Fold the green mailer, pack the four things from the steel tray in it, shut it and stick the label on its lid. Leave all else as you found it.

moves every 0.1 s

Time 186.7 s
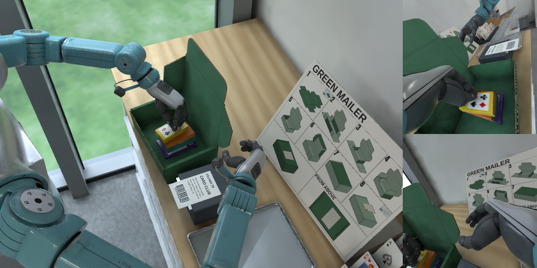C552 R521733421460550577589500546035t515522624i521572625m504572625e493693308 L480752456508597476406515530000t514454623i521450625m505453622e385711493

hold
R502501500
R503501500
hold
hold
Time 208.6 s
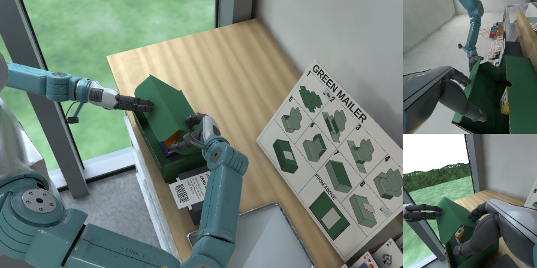C552 R488731432429562533542500591077t515501625i521593626m504594625e496702323 L459734458583552518448562559078t515497626i520405627m504403625e339723489

R498501496t500497500i500503500m500505500 L502501490485501511500t500500499i501501500
R497501496t500493500i500508500m500510500 L503501490485500511500t500496500i501504500m500503500
R497500496t500493500i500507500m500506500 L503502490484500511500t500499500i501502500m500502500
R498501497m500505500 L503503489483499507500t500496500i501504500m500504500
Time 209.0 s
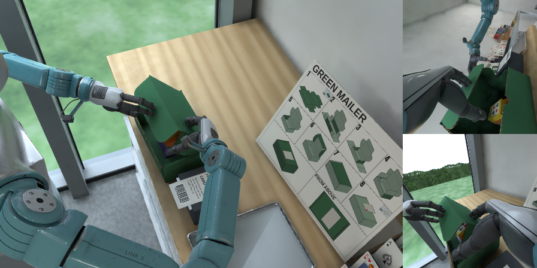C552 R487731430429562533542500591094t515493625i521602626m504603625e496702321 L459734453574567504438565544074t515495626i521407626m504405625e344719494

Rm500501500 L504504488482497503500t500499500i500502500m500503500
R499502499 L503504487481496501500t500496500i500503500m500504500
R499502499m500499500 L503504488481496501500t500500499i500501500
R499502499 L504505488481496501500t500497500i500503500m501504501
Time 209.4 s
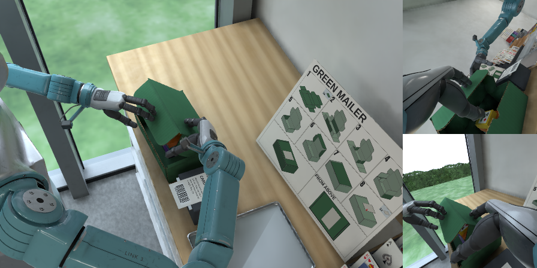C552 R486731430429562533542500591096t515491624i521602626m504605625e495702321 L460735447572568489435573522069t515492626i521410626m504408625e343727487

R499501499 L504505488481496500500t500500499i500501500
R499501499m500499500 L504506488481495500500t500495500i500504500m500505501
R499501499 L504505488481495501500t500499499i500502499m500503500
R498502499m501498500 L503505488481495501500t500495500i500505500m500505500
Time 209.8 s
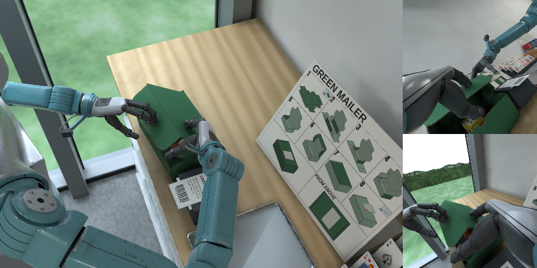C552 R486732429429562533542500591096t515491624i521602626m504604625e495702320 L461737441573563475434575497063t516490625i521413626m504411625e342735476

R498502499 L503505488481495500500t500498500i500503500m500505500
R499502499m500499500 L503505488481495500500t500493500i500506500m500507500
R499501498 L503506489482496500500t500493499i500506499m500506500
R497503498m500501500 L501510492488498501500t500504499i500499499m500502500
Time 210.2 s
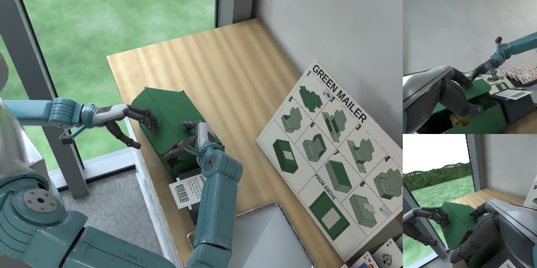C552 R485733429429562533542500591096t515491624i521602626m504603625e495702320 L462738435575555463435571473051t516484625i521419626m505416625e341742462

R495505498e500498498 L498514496495499502500
R494507498 L497516498498499503500m499498500
R495506497 L497516499
R497504498 L499510500
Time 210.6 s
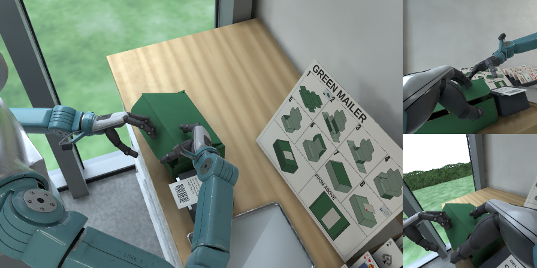C552 R482735428429562533542500591096t515491624i521602626m504603625e495702318 L461744434574555461433567468060t515490624i521416625m505415625e339743458

L500504500500500501500
Lm499500501
hold
R503499502500499499500t500504501i501500500m500497500
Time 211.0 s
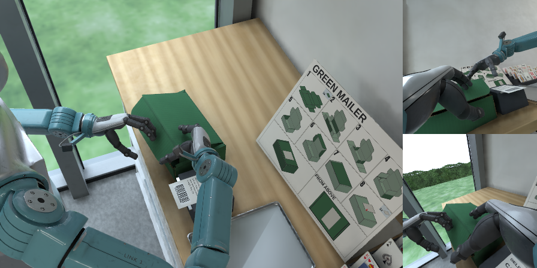C552 R482735427429562533542500591096t515491624i521602626m504603625e495702318 L461745434574555461433567468060t515491624i521416625m504416625e339743458

R515491514498496494500t500506501i500494500m500491500
R528484527495494489500t500509500i500491499m500488500
R532490538494495487500t500511500i500491499m500488500
R530502542494498486500t500510499i500491499m500488500
